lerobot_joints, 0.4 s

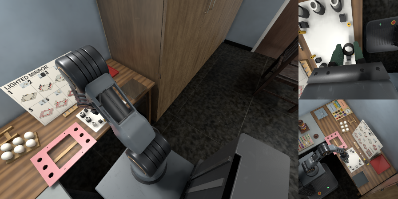R joints 5 38 116 -45 32 123, 460 -108 876, 1 -38 -93, -100 -3 1, 30. Torso joints 546. Base. Head -55 53. Camera -17 106 1565, 35 -50 -80, -82 -57 0
{"j1.pos": 5.3, "j2.pos": 37.6, "j3.pos": 116.1, "j4.pos": -45.0, "j5.pos": 32.0, "j6.pos": 122.9, "grip.pos": 32, "t1.pos": 545.6, "forward.pos": 0.0, "left.pos": 0.0, "turn_left.pos": 0.0, "pan.pos": -54.9, "tilt.pos": 52.8}

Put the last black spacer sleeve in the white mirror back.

{"j1.pos": -7.2, "j2.pos": 40.8, "j3.pos": 110.9, "j4.pos": -35.2, "j5.pos": 38.8, "j6.pos": 131.2, "grip.pos": 26, "t1.pos": 545.5, "forward.pos": 0.1, "left.pos": 0.0, "turn_left.pos": 0.0, "pan.pos": -54.8, "tilt.pos": 52.8}
